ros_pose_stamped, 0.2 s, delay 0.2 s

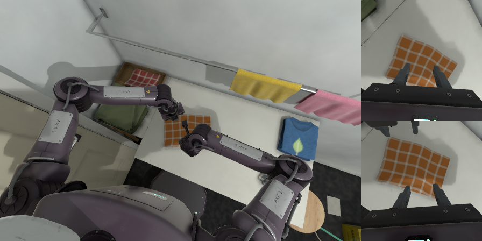R 395 -70 163, 38 9 -92, 54 -83 15, 53. L 494 39 162, 17 -2 -99, 56 -82 11, 55. Base. Camera 215 -129 988, 29 16 -94, 23 -97 -9
right_pose: {position: {x: 0.3955, y: -0.0696, z: 0.1634}, orientation: {x: 0.935, y: 0.295, z: 0.197, w: 0.016}}
right_gripper: {position: 0.0533}
left_pose: {position: {x: 0.4940, y: 0.0389, z: 0.1617}, orientation: {x: 0.951, y: 0.296, z: 0.078, w: 0.035}}
left_gripper: {position: 0.0548}
base: {forward: 0.0000, left: 0.0000, turn_left: 0.000}

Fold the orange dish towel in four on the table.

right_pose: {position: {x: 0.3921, y: -0.0509, z: 0.1735}, orientation: {x: 0.964, y: 0.190, z: 0.186, w: -0.002}}
left_pose: {position: {x: 0.5204, y: 0.0183, z: 0.1722}, orientation: {x: 0.979, y: 0.195, z: 0.055, w: 0.014}}
base: {forward: 0.0000, left: 0.0002, turn_left: 0.000}
